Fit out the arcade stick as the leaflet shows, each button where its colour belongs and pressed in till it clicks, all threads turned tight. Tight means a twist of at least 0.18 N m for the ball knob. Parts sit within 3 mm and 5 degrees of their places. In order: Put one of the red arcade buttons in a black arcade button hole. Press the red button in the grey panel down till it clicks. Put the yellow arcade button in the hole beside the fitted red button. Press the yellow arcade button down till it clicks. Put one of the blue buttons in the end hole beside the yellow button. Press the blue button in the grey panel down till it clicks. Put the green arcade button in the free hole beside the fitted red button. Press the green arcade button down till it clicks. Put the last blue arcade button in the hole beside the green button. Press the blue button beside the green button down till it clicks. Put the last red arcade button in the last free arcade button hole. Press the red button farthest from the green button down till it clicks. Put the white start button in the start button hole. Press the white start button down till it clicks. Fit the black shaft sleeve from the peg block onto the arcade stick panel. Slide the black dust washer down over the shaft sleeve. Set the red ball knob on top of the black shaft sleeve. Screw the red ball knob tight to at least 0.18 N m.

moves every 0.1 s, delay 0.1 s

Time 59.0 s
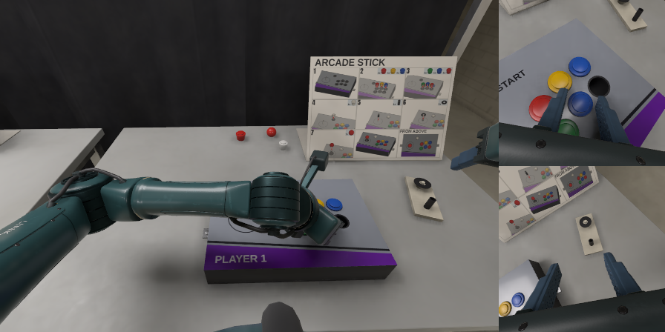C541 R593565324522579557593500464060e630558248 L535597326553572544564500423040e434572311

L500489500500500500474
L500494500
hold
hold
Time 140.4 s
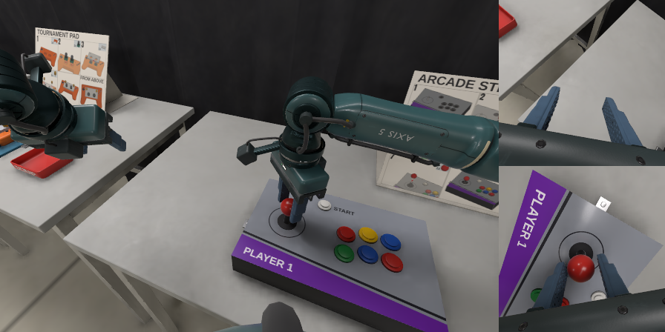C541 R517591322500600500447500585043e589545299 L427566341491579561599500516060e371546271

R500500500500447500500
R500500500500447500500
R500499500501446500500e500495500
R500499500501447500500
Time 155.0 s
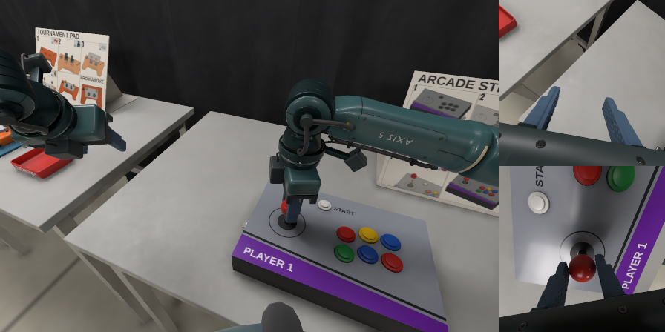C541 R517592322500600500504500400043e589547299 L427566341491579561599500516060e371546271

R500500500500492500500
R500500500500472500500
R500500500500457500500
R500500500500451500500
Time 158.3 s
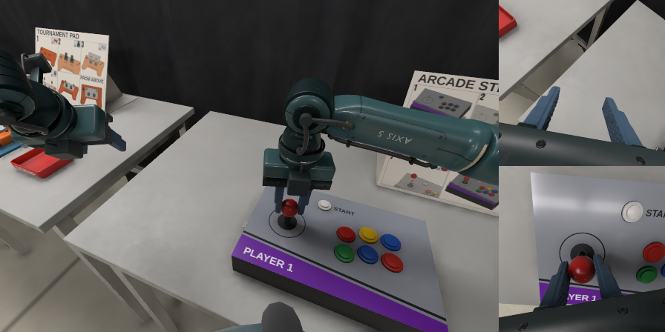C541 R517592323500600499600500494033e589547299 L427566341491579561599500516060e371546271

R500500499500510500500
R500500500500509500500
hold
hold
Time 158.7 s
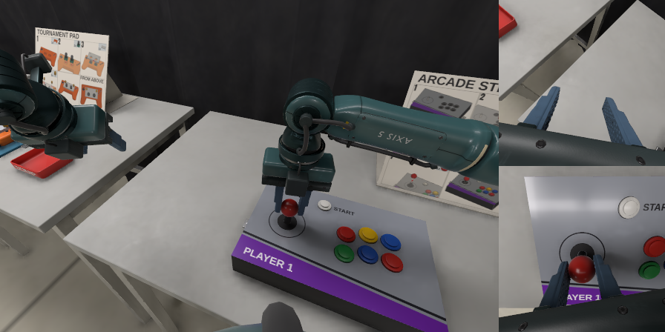C541 R517592322500600500599500485032e589547299 L427566341491579561599500516060e371546271

R500500500500501500522
hold
hold
hold
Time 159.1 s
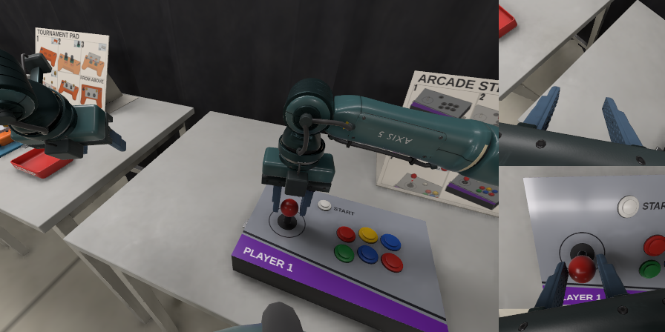C541 R517592322500600500599500484054e589547299 L427566341491579561599500516060e371546271

hold
hold
R500499500500499500505
R500494500500492500500
R500488500500484500500
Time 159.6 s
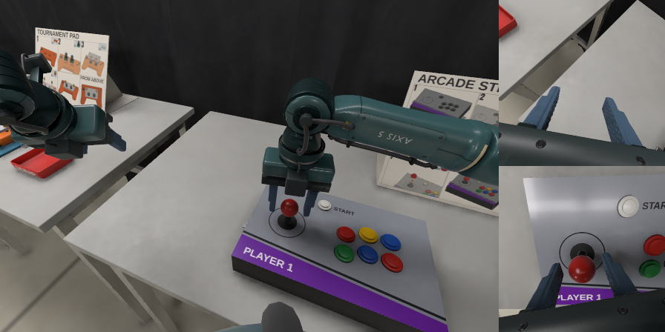C541 R517592322500600499599500487059e589546299 L427566341491579561599500516060e371546271

R500480500500481500500
R500475500500481500500
R499477500500481500500e500479500
R500480500500482500500e501477499
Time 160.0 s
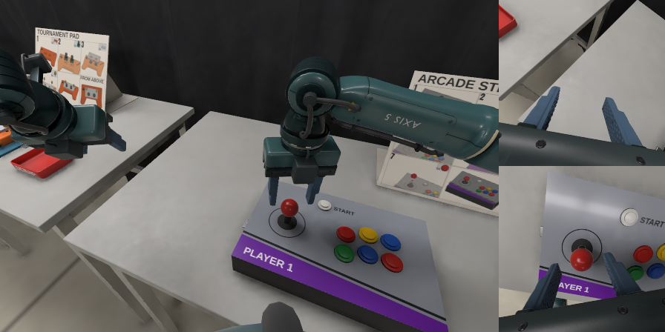C541 R517583323500600499599500515059e588540300 L427566341491579561599500516060e371546271

R504481500501490500500e502483498
R510481500502498500500
R526485500507505500500
R541491500511511499500
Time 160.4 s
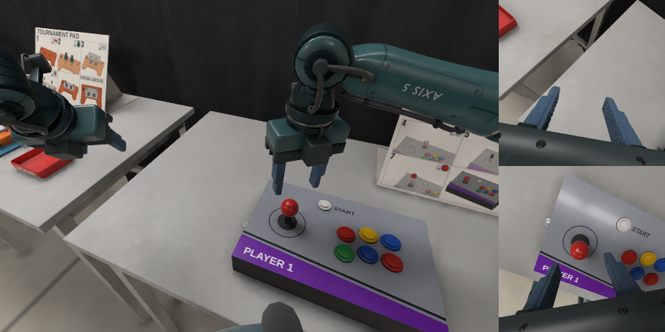C541 R521574323500600502596499526059e594534297 L427566341491579561599500516060e371546271

R550493500513513499500
R552495500513513499500
R553495500513513499500
R553494500513513499500
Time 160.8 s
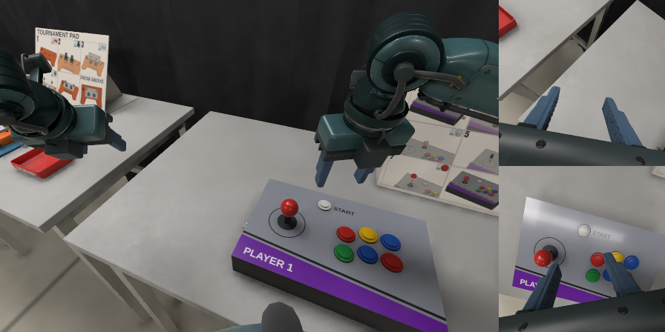C541 R543572323503598522600495507059e612534283 L427566341491579561599500516060e371546271

R553494500513513499500
R554494500514513499500
R553494500514513499500
R553494499513513498500
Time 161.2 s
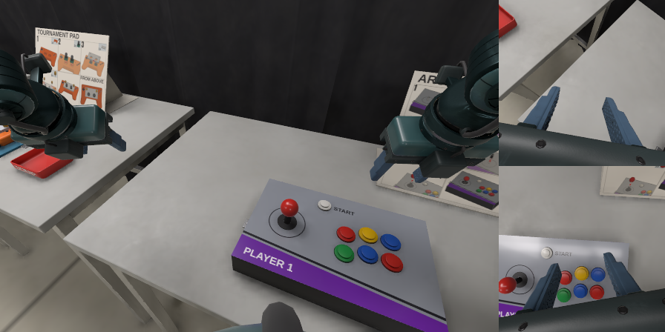C541 R566569324510591541599496486059e627537262 L427566341491579561599499516060e371546271

R552494499513513498500
R549494499512512499500
R540495499510509499500
R528497499507506499500
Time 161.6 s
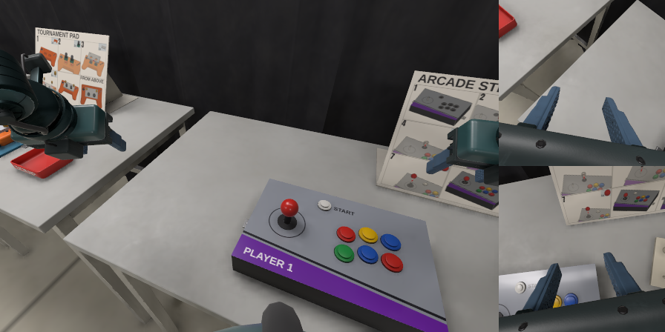C541 R588566323520581554595499467059e633539243 L427566341491579561599500516060e371546271

R513498500503504500500
R504499500
hold
hold
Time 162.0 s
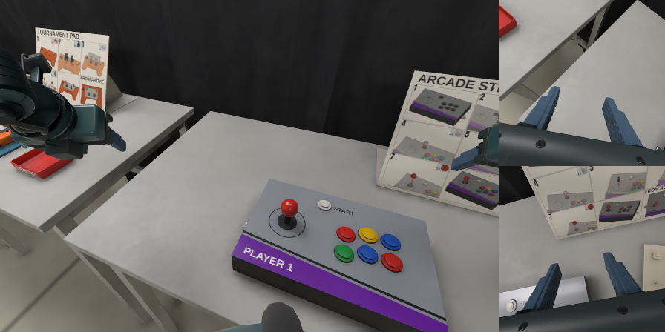C541 R593565323522579557593500463059e634539240 L427566341491579561599500516060e371546271

hold
hold
hold
hold
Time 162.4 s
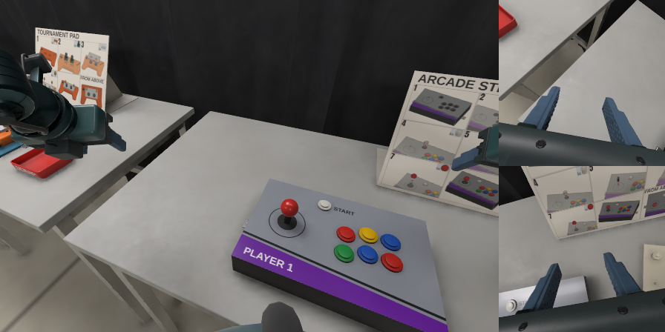C541 R593565323523579557593500463059e634539240 L427566341491579561599500516060e371546271

hold
hold
hold
hold
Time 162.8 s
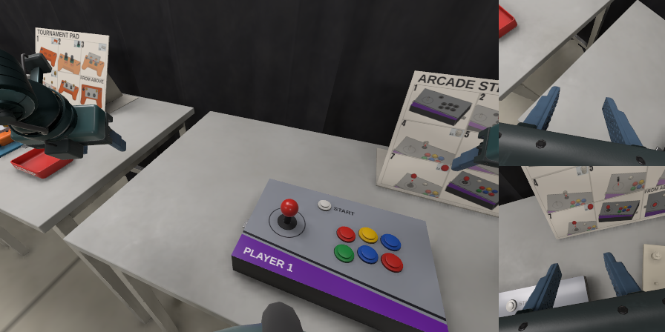C541 R593565323523579557593500463059e633539240 L427566341491579561599500516060e371546271

done
